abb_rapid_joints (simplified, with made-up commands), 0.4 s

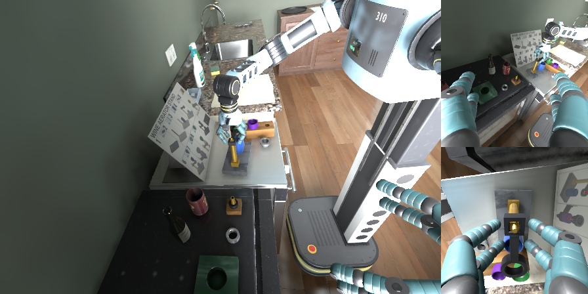R joints 58 13 -69 76 56 -94 67, 503 -31 159, 2 -1 -100, 98 -20 2, 39, tips 18 -27 131, 19 28 131, -19 24 131, -19 -23 131. L joints -36 41 71 106 -57 93 -144, 324 466 400, 64 -68 -36, -69 -71 11, 112, tips 19 66 131, 19 -66 131, -19 -66 131, -19 66 131. Torso joints 870. Base. Camera 470 578 677, 11 -73 -67, -99 -1 -15
T_ROB_R: MoveAbsJ [58.4,12.8,-68.7,76.2,55.8,-93.7,67.5], v10, fine, tool0;
T_ROB_R: g_MoveTo 38.8;
T_ROB_R: Set_thumb [18.4,-27.2,130.9];
T_ROB_R: Set_index [18.6,27.8,130.8];
T_ROB_R: Set_middle [-18.6,23.8,131.5];
T_ROB_R: Set_ring [-18.6,-23.2,131.0];
T_ROB_L: MoveAbsJ [-35.6,41.5,71.2,105.8,-57.2,93.1,-143.8], v10, fine, tool0;
T_ROB_L: g_MoveTo 111.7;
T_ROB_L: Set_thumb [18.6,66.1,131.0];
T_ROB_L: Set_index [18.6,-66.2,131.0];
T_ROB_L: Set_middle [-18.6,-66.2,131.0];
T_ROB_L: Set_ring [-18.6,66.2,131.0];
Set_torso [869.9];
Set_base [0.0,0.0,0.0];

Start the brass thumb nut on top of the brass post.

T_ROB_R: MoveAbsJ [58.7,12.9,-68.4,76.9,56.0,-94.5,67.8], v10, fine, tool0;
T_ROB_R: g_MoveTo 37.4;
T_ROB_R: Set_thumb [18.4,-26.7,131.3];
T_ROB_R: Set_index [18.6,26.9,130.8];
T_ROB_R: Set_middle [-18.6,26.8,131.5];
T_ROB_R: Set_ring [-18.6,-28.0,130.9];
Set_base [0.0,-0.1,0.0];
